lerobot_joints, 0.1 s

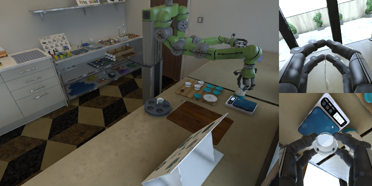R joints 5 56 24 24 143 121 11, 722 -227 154, 10 6 -99, -56 83 0, 31, tips 18 -24 146, 18 23 146, -18 23 146, -18 -23 146. L joints 44 1 76 16 -112 75 147, 663 454 264, 94 -33 0, -32 -91 -25, 0, tips 18 7 146, 18 -6 146, -18 -7 146, -18 8 147. Torso joints 752. Base. Camera 629 -1422 759, -46 71 -54, 85 52 -5
{"right_j1.pos": 4.7, "right_j2.pos": 55.6, "right_j3.pos": 23.9, "right_j4.pos": 24.0, "right_j5.pos": 142.6, "right_j6.pos": 121.4, "right_j7.pos": 10.6, "right_grip.pos": 24, "right_thumb_x.pos": 18.3, "right_thumb_y.pos": -23.6, "right_thumb_z.pos": 146.2, "right_index_x.pos": 18.4, "right_index_y.pos": 23.1, "right_index_z.pos": 145.7, "right_middle_x.pos": -18.4, "right_middle_y.pos": 23.3, "right_middle_z.pos": 145.7, "right_ring_x.pos": -18.4, "right_ring_y.pos": -23.3, "right_ring_z.pos": 146.1, "left_j1.pos": 44.3, "left_j2.pos": 0.6, "left_j3.pos": 76.4, "left_j4.pos": 15.7, "left_j5.pos": -112.1, "left_j6.pos": 75.2, "left_j7.pos": 147.0, "left_grip.pos": 0, "left_thumb_x.pos": 18.4, "left_thumb_y.pos": 7.1, "left_thumb_z.pos": 146.0, "left_index_x.pos": 18.4, "left_index_y.pos": -6.2, "left_index_z.pos": 145.5, "left_middle_x.pos": -18.4, "left_middle_y.pos": -7.2, "left_middle_z.pos": 146.1, "left_ring_x.pos": -18.4, "left_ring_y.pos": 7.6, "left_ring_z.pos": 146.5, "t1.pos": 752.2, "forward.pos": 0.0, "left.pos": 0.0, "turn_left.pos": 0.0}

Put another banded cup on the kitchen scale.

{"right_j1.pos": 4.6, "right_j2.pos": 55.8, "right_j3.pos": 23.7, "right_j4.pos": 23.9, "right_j5.pos": 142.7, "right_j6.pos": 121.2, "right_j7.pos": 10.7, "right_grip.pos": 13, "right_thumb_x.pos": 17.9, "right_thumb_y.pos": -18.9, "right_thumb_z.pos": 144.9, "right_index_x.pos": 18.4, "right_index_y.pos": 14.6, "right_index_z.pos": 143.1, "right_middle_x.pos": -18.4, "right_middle_y.pos": 15.4, "right_middle_z.pos": 143.7, "right_ring_x.pos": -17.4, "right_ring_y.pos": -15.0, "right_ring_z.pos": 144.0, "left_j1.pos": 44.3, "left_j2.pos": 0.9, "left_j3.pos": 76.2, "left_j4.pos": 15.6, "left_j5.pos": -112.1, "left_j6.pos": 75.2, "left_j7.pos": 146.9, "left_grip.pos": 0, "left_thumb_x.pos": 18.4, "left_thumb_y.pos": 5.9, "left_thumb_z.pos": 144.7, "left_index_x.pos": 18.4, "left_index_y.pos": -3.1, "left_index_z.pos": 144.3, "left_middle_x.pos": -18.4, "left_middle_y.pos": -2.9, "left_middle_z.pos": 144.3, "left_ring_x.pos": -18.4, "left_ring_y.pos": 3.2, "left_ring_z.pos": 144.9, "t1.pos": 752.2, "forward.pos": 0.1, "left.pos": -0.2, "turn_left.pos": 0.0}
